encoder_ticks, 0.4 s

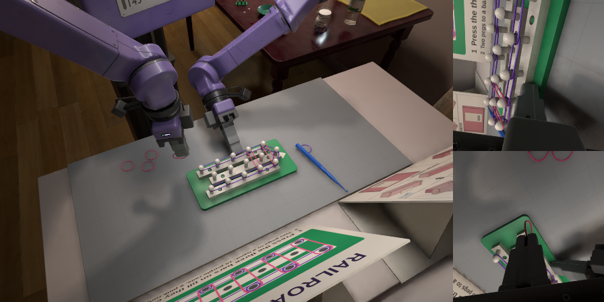R joints 133 30 30 129 -68 -42 29, 389 -145 110, 7 10 -99, -83 56 0, 2. L joints 83 12 49 117 -145 -97 64, 423 -13 32, 81 -20 -55, -54 14 -83, 0. Torso joints 821. Base. Camera 760 -313 612, -48 38 -79, 64 77 -1
3566,2392,2385,3512,1280,1567,2378,2,2996,2179,2602,3375,403,942,2774,0,821,0,0,2048

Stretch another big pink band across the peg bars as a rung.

3513,2229,2458,3404,1330,1599,2593,3,2995,2175,2599,3364,407,963,2766,0,821,0,0,2048
